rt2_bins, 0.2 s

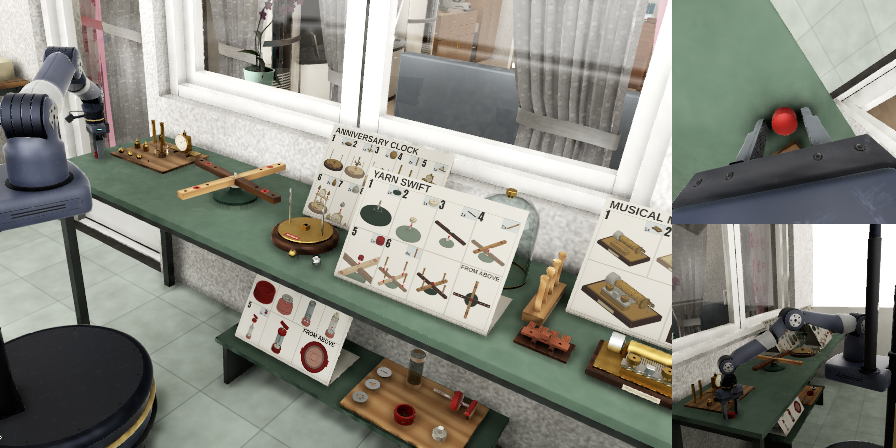R 384 568 746, 0 -1 -100, 9 100 -1, 49. Base. Camera -241 -1583 1529, 58 69 -44, 78 -62 6

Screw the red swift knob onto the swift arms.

0 128 128 128 128 128 128 200 128 128 128
